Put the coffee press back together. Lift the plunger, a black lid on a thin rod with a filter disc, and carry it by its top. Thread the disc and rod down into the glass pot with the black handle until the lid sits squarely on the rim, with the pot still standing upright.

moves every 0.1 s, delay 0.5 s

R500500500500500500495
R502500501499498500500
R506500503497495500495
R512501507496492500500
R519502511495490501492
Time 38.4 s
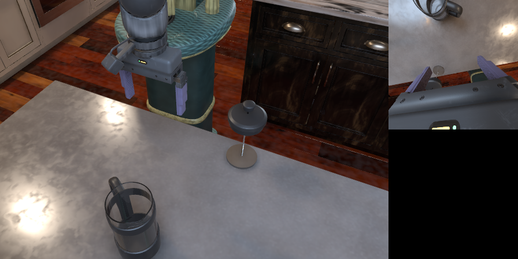C546 R478616382500600499410500543110e468522452

R525503515494489501500
R531503518494488500492
R535504521493487500500
R537505522493487500491
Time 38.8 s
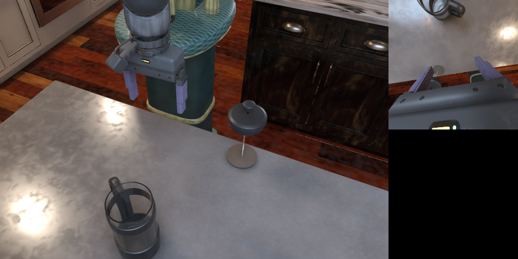C546 R480616383500600496407502537100e469521454

R538505522493487501500
R538505521493487501492
R538505521493486500500
R537507521493486500500
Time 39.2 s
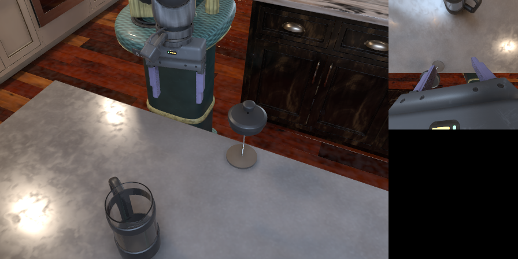C546 R493618390501599486402504519084e473517461

R537509519493487500500
R537511518493487500500
R532514513494488500500
R524516508494489500500
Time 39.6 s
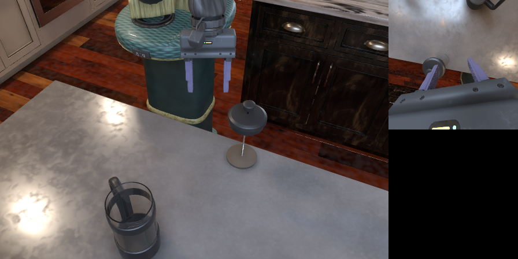C546 R510620400504597476400503498067e478515468

R516515503496491500500
R509511500498495500500
R503506499499498500500
R500503500
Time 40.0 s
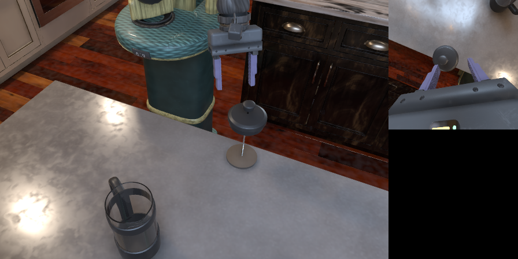C546 R525625407509594468402502479067e485515470

hold
hold
R500500500
R501502499
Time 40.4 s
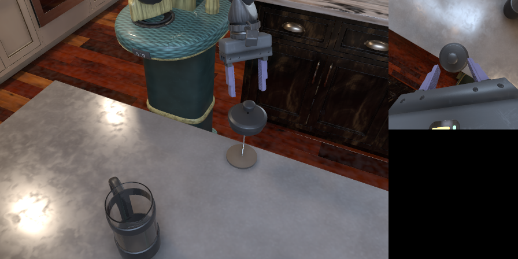C546 R530630407511593465404500470067e491517469

R501506497500500500493
R502510495
R502514493500500500490
R502516493
R502515493500500500495
R502511495
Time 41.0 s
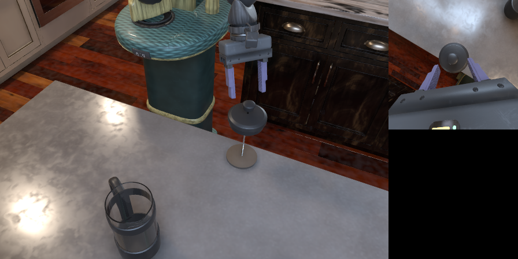C546 R530631407511593464404500470065e492518468

R501508497
hold
R500501500
hold
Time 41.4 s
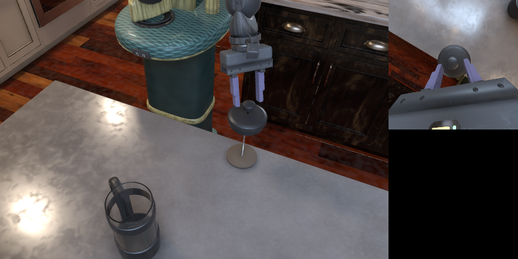C546 R531637404511593465405500470044e496522463

R499500500500500500460
R500500500500500500460
R500500500500500500469
hold
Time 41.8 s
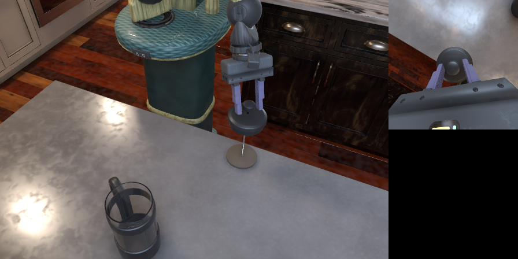C546 R532640403511593465405500470045e498523462

hold
hold
R500493500
R500486500
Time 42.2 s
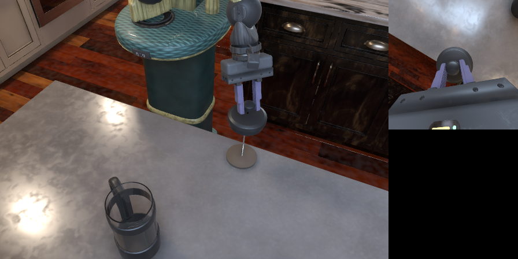C546 R532640403511593465405500470030e498523462

R500475500
R499464500
R499454499
R497449497
R493447493
R489448489
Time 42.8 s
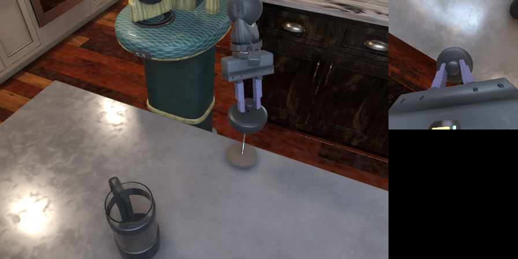C546 R531636403511593465405500470030e494521464

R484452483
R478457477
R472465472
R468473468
